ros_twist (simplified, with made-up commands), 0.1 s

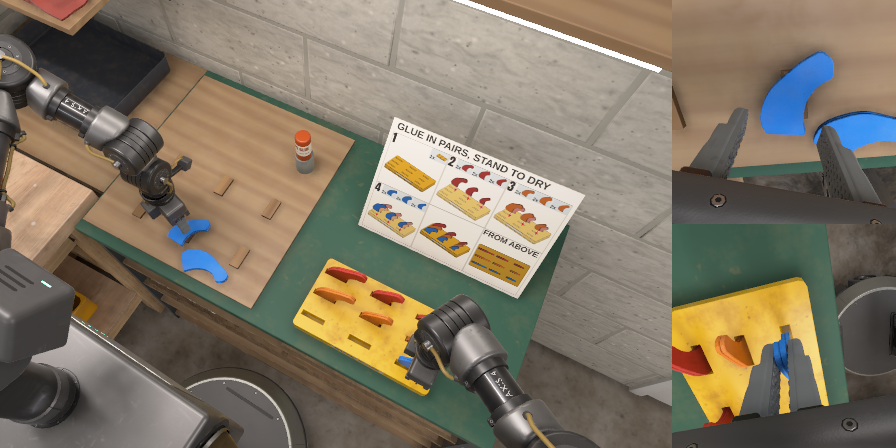R 407 -388 113, 0 0 -100, -100 -4 0, 9. L 419 255 84, 0 0 -100, -27 -96 0, 59. Base. Camera 160 -327 1116, 38 22 -90, 51 -86 1

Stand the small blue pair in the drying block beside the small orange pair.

right_twist: {linear: {x: -0.008, y: 0.014, z: -0.057}, angular: {x: 0.00, y: 0.00, z: 0.00}}
right_gripper: {position: 0.008}
left_twist: {linear: {x: 0.003, y: -0.001, z: -0.092}, angular: {x: 0.00, y: 0.00, z: 0.00}}
left_gripper: {position: 0.059}
cmd_vel: {linear: {x: 0.000, y: 0.000}, angular: {z: 0.00}}
